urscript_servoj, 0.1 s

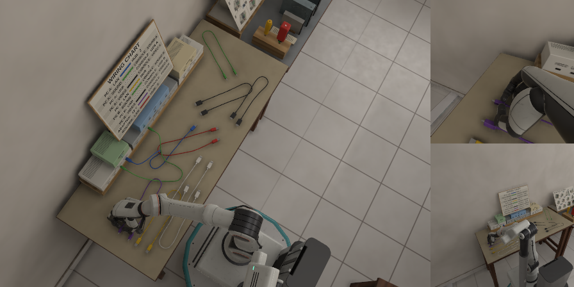R joints -12 1 131 57 21 -43, 544 220 -3, -7 45 -89, 100 6 -4, 0, tips 25 53 154, 26 80 156, 9 62 90, -14 58 81, -31 58 73. Torso joints 375. Base. Camera 139 310 1973, 13 -31 -94, -85 -52 6
servoj([-0.2047, 0.0092, 2.2823, 0.9893, 0.3708, -0.7427])
rq_move(255)
set_thumb([0.025, 0.053, 0.154])
set_index([0.026, 0.080, 0.156])
set_middle([0.009, 0.062, 0.090])
set_ring([-0.014, 0.058, 0.081])
set_little([-0.031, 0.058, 0.073])
set_torso([0.375])
set_base([0.000, 0.000, 0.0000])

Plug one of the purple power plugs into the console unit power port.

servoj([-0.2051, 0.0028, 2.2822, 0.9691, 0.3714, -0.7187])
set_thumb([0.026, 0.061, 0.150])
set_index([0.028, 0.071, 0.151])
set_middle([0.009, 0.064, 0.090])
set_ring([-0.015, 0.060, 0.080])
set_little([-0.030, 0.059, 0.072])
set_base([0.000, 0.000, 0.0001])
